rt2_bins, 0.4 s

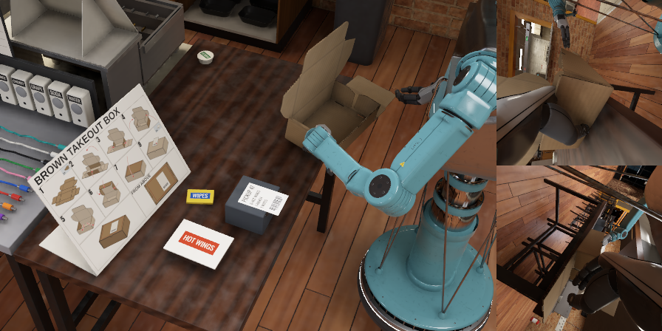R 258 -227 821, 90 -27 -34, 30 95 3, 17, tips 15 32 123, 21 62 125, 4 65 125. L 462 122 806, 53 -21 -82, 21 97 -11, 4, tips 16 -38 123, 22 -56 124, 5 -59 124. Base. Camera 114 1455 2078, 26 -66 -71, -92 -39 2

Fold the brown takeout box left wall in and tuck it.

0 148 106 67 125 114 160 200 128 125 129 128 130 129 128 128 128 128 128 128 128 128 128 255 128 128 128 128 128 128 128 128 128 128 128 128
